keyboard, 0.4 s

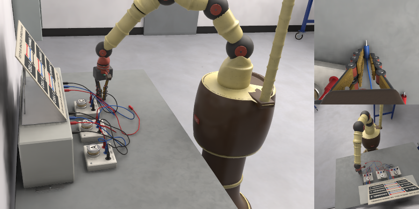R -227 893 1689, -4 100 8, 86 0 51, 15. Base. Camera 1736, 4 48 88, 100 -8 0

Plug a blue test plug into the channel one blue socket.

> x15
